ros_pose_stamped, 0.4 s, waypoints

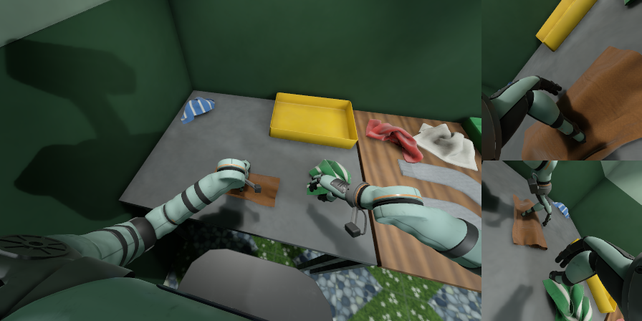R 393 -136 891, 13 12 -98, 70 70 18, 18, tips 13 24 104, 18 55 105, 3 54 105. L 445 101 801, -1 0 -100, -100 0 1, 81, tips 13 11 103, 18 -89 104, 3 -89 106. Base. Head 14 49. Camera 120 18 1381, 56 16 -81, 25 -97 -3
right_pose: {position: {x: 0.3933, y: -0.1356, z: 0.8914}, orientation: {x: 0.381, y: 0.920, z: 0.081, w: 0.035}}
right_gripper: {position: 0.0179}
right_thumb: {thumb_x: 0.0127, thumb_y: 0.0240, thumb_z: 0.1044}
right_index: {index_x: 0.0179, index_y: 0.0547, index_z: 0.1055}
right_middle: {middle_x: 0.0031, middle_y: 0.0544, middle_z: 0.1053}
left_pose: {position: {x: 0.4446, y: 0.1015, z: 0.8006}, orientation: {x: 0.707, y: -0.707, z: -0.001, w: 0.003}}
left_gripper: {position: 0.0806}
left_thumb: {thumb_x: 0.0130, thumb_y: 0.0108, thumb_z: 0.1032}
left_index: {index_x: 0.0180, index_y: -0.0895, index_z: 0.1041}
left_middle: {middle_x: 0.0032, middle_y: -0.0895, middle_z: 0.1055}
base: {forward: 0.0000, left: 0.0000, turn_left: 0.000}
head: {pan: 0.250, tilt: 0.848}

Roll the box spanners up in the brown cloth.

right_pose: {position: {x: 0.3933, y: -0.1357, z: 0.8914}, orientation: {x: 0.381, y: 0.920, z: 0.081, w: 0.035}}
right_gripper: {position: 0.0184}
right_thumb: {thumb_x: 0.0128, thumb_y: 0.0240, thumb_z: 0.1044}
right_middle: {middle_x: 0.0031, middle_y: 0.0545, middle_z: 0.1053}
left_pose: {position: {x: 0.4451, y: 0.1016, z: 0.7929}, orientation: {x: 0.707, y: -0.707, z: 0.000, w: 0.003}}
left_thumb: {thumb_x: 0.0132, thumb_y: 0.0105, thumb_z: 0.1037}
left_index: {index_x: 0.0180, index_y: -0.0895, index_z: 0.1044}
left_middle: {middle_x: 0.0033, middle_y: -0.0892, middle_z: 0.1054}
base: {forward: 0.0000, left: 0.0003, turn_left: 0.000}
head: {pan: 0.248, tilt: 0.848}
